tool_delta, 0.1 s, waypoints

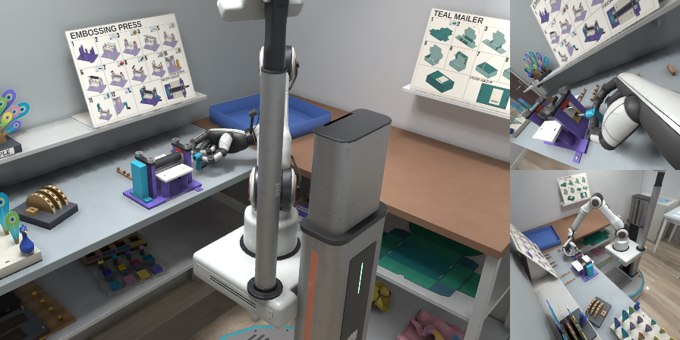R -181 826 1678, -63 39 -67, -73 0 68, 5, tips 24 46 154, 29 82 156, 9 64 89, -15 61 79, -31 60 72. Base. Camera 889, 1 46 89, 100 -2 0

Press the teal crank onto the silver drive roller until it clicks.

R502500506500502499495t505522490i501479488m500500500r500500500l501500500 B499500500
